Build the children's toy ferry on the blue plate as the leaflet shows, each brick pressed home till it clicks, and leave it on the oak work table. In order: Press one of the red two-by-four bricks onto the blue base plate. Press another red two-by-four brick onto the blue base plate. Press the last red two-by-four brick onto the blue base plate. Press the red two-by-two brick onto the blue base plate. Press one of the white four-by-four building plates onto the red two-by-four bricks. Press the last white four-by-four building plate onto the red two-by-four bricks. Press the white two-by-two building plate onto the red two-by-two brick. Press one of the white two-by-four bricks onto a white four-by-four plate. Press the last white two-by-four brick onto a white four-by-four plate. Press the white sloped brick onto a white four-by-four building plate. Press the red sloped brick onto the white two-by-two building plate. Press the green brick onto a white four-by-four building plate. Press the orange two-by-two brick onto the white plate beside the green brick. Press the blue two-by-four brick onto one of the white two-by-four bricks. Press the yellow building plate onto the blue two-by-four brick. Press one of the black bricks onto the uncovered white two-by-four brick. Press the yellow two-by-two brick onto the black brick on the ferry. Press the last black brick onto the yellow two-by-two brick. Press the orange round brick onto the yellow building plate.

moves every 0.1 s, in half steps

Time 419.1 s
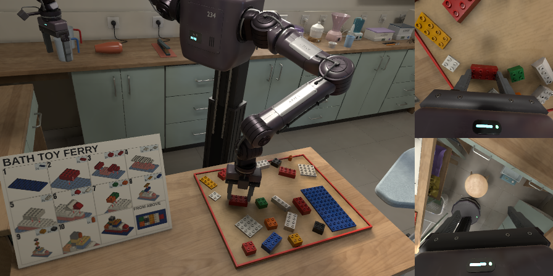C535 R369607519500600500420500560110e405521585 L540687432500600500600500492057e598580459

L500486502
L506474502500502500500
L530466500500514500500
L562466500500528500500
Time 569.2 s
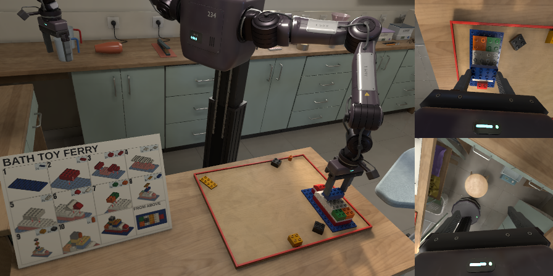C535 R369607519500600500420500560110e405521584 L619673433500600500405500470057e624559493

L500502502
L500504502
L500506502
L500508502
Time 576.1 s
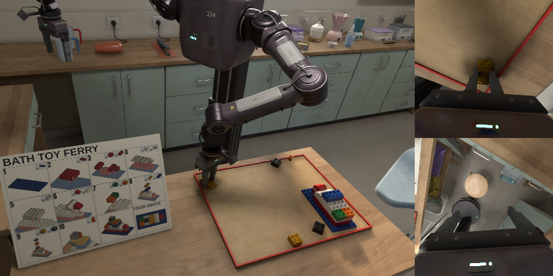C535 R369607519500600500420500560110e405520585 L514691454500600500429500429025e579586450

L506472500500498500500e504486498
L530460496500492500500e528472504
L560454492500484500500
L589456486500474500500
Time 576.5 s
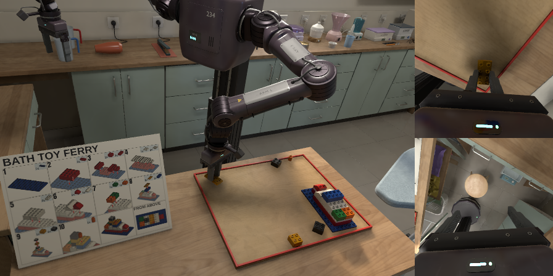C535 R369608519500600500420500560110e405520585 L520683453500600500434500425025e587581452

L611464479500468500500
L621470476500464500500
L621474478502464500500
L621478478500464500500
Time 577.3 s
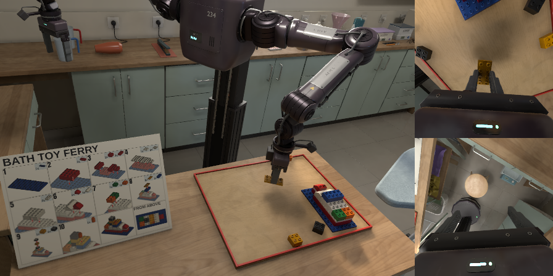C535 R369607519500600500420500560110e405521584 L569672443500600500479500402025e621564483

L623488478500464500500
L623490478500464498500
L621490476500464498500
L615494478498466498500
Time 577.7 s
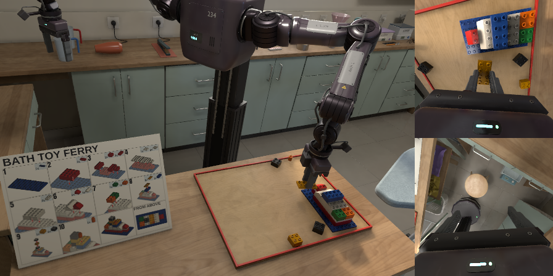C535 R369607519500600500420500560110e405521584 L600670437500600500510500401025e625560494

L605496481498468500500e505504514
L583500486500476500500
L555502490500484500500
L528504496500492498500
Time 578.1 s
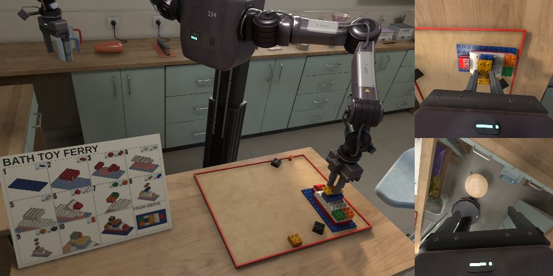C535 R369607519500600500420500560110e405521584 L617670433500600500528500404025e625560495

L506502500
hold
L500500504
hold
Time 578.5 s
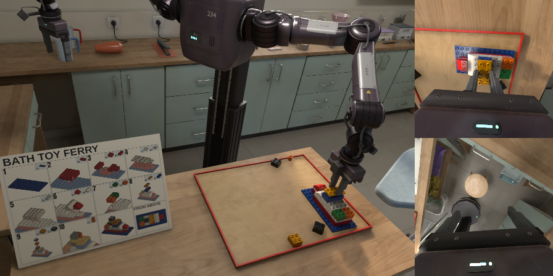C535 R369607519500600500420500560110e405521584 L619671433500600500530500405025e625560495

L500498504
hold
L500500502
L500504502
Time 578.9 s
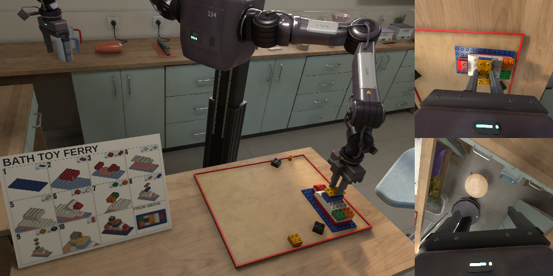C535 R369607519500600500420500560110e405521584 L619671433500600500530500405025e625560495

L500506502
L498508502
L498514504
L498522504
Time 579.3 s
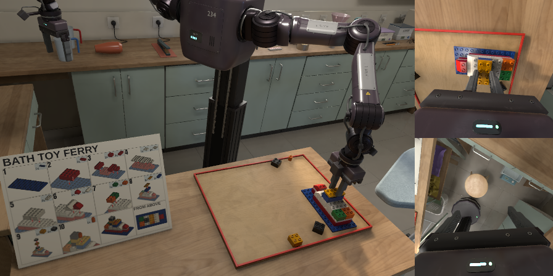C535 R369607519500600500420500560110e405520584 L619672433500600500530499405025e625561494

L498528504
L498534504502500502500
hold
hold
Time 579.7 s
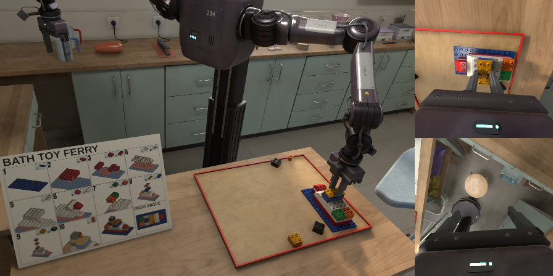C535 R368608520500600500420501560110e405521584 L619672433501600499530498405025e625561493

hold
hold
L500516504
L500500504
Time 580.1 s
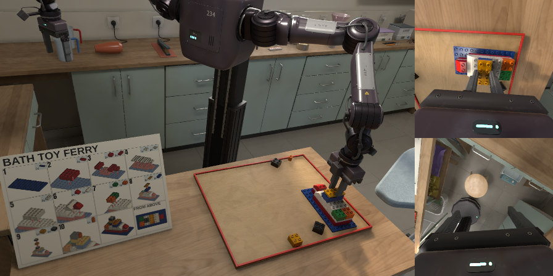C535 R369608519500600500420500560110e405521584 L619672433501600499530499405025e625561493

L498492504
L498488504
hold
L498494504
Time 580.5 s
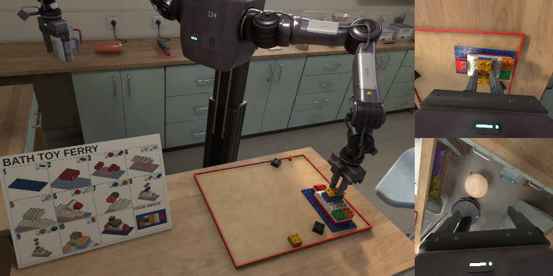C535 R369607519500600500420500560110e405521584 L619671433500600500530500405025e625560495

hold
hold
hold
L500500502
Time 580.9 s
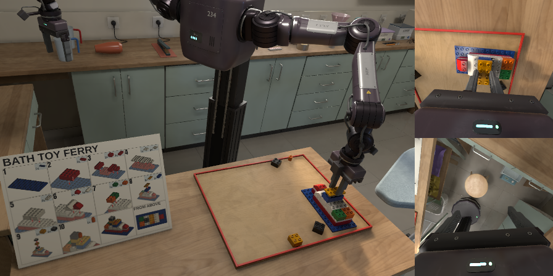C535 R369607519500600500420500560110e405520584 L619671432500600500530500405025e625560494

hold
L498500504
L500502504
L500506502
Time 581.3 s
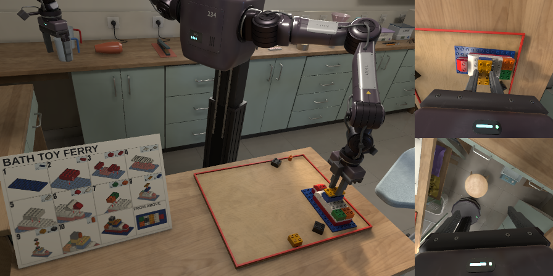C535 R369607519500600500420500560110e405521584 L619671433500600500530500405025e625560494

L500510502
L498514504
L500520504
L500526504
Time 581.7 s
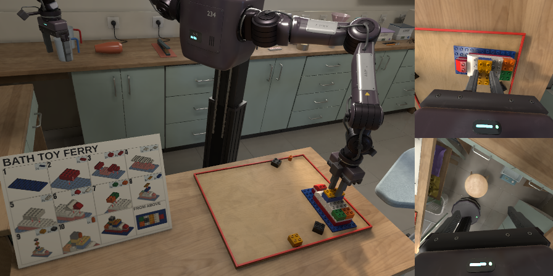C535 R369607519500600500420500560110e405520584 L619673433500600499530499405025e625560493

L500528504
L500526504
hold
hold
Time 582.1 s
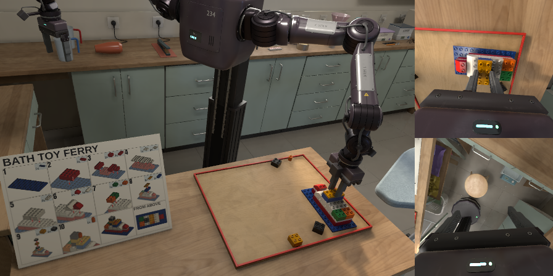C535 R369608520500600500420500560110e405521584 L619673433500600499530499405025e625561493

L500512504502500502515
L500500504502500500509
L500498504
hold
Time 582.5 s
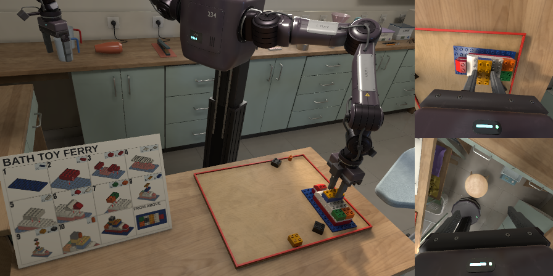C535 R369607518500600500420500560110e405521584 L619673432500600500530500405037e625560493

L500498504
hold
hold
hold
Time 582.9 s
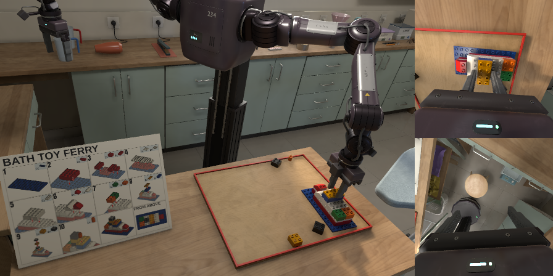C535 R369607519500600500420500560110e405520584 L619673433500600500530500405034e625560493

L500486502
L497476508500502502500
L480480533500514500500e510494533
L462492561498530500497
